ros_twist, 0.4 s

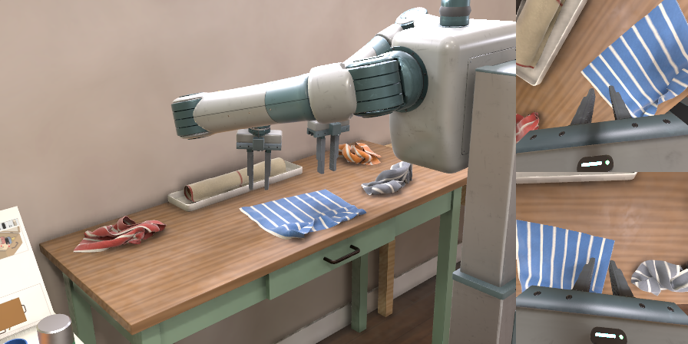R 563 -126 960, 5 0 -100, -18 -98 -1, 34. L 605 119 960, 5 2 -100, -69 -72 -5, 34. Base. Camera -718 1181 1622, 73 -59 -34, -64 -77 -4

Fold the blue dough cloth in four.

right_twist: {linear: {x: 0.056, y: -0.009, z: -0.028}, angular: {x: 0.00, y: 0.08, z: -0.06}}
right_gripper: {position: 0.034}
left_twist: {linear: {x: 0.078, y: -0.012, z: -0.028}, angular: {x: -0.04, y: 0.06, z: 0.70}}
left_gripper: {position: 0.034}
cmd_vel: {linear: {x: 0.000, y: 0.000}, angular: {z: 0.000}}
